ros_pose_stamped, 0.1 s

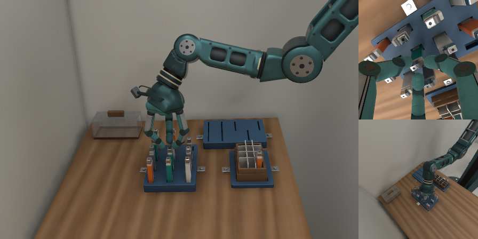R 457 354 99, -1 0 -100, -25 -97 0, 21, tips 0 -19 152, 16 9 152, -16 10 152. Base. Camera -398 1017 686, 69 -57 -44, -66 -75 -6
pose: {position: {x: 0.4565, y: 0.3535, z: 0.0987}, orientation: {x: 0.992, y: -0.127, z: -0.005, w: 0.001}}
gripper: {position: 0.0211}
thumb: {thumb_x: 0.0000, thumb_y: -0.0188, thumb_z: 0.1521}
index: {index_x: 0.0162, index_y: 0.0094, index_z: 0.1524}
middle: {middle_x: -0.0165, middle_y: 0.0095, middle_z: 0.1525}
base: {forward: 0.0000, left: 0.0000, turn_left: 0.000}

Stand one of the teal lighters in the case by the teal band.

pose: {position: {x: 0.4562, y: 0.3531, z: 0.0925}, orientation: {x: 0.992, y: -0.127, z: -0.001, w: -0.001}}
gripper: {position: 0.0215}
thumb: {thumb_x: 0.0000, thumb_y: -0.0189, thumb_z: 0.1521}
index: {index_x: 0.0168, index_y: 0.0090, index_z: 0.1526}
middle: {middle_x: -0.0167, middle_y: 0.0095, middle_z: 0.1524}
base: {forward: -0.0002, left: 0.0000, turn_left: 0.000}
